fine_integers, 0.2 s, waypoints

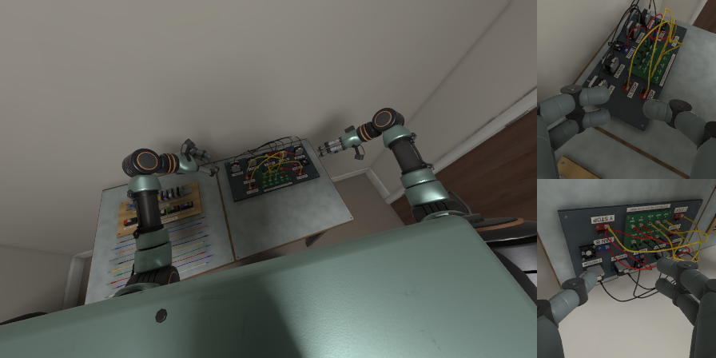R 527 -356 231, 26 51 -82, -22 86 46, 59, tips 0 -39 145, 12 38 146, -12 38 146. L 548 102 269, 38 -65 -66, -86 -50 0, 29, tips 0 24 129, 12 -23 130, -12 -23 130. Base. Camera 117 -12 812, 50 -11 -86, -22 -98 0
52686,-35558,23059,-2088,27176,7330,5918,0,-3871,14537,1152,3760,14635,-1151,3754,14631,54808,10186,26861,22064,-12663,9901,2935,0,2384,12942,1152,-2267,13049,-1152,-2257,13046,0,0,0

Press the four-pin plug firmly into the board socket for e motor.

52897,-35840,22868,-2067,27178,7369,5931,0,-3897,14540,1152,3791,14639,-1151,3785,14635,55029,9870,26801,22083,-12671,9864,2921,0,2445,13017,1152,-2276,13041,-1151,-2242,13049,-27,33,0
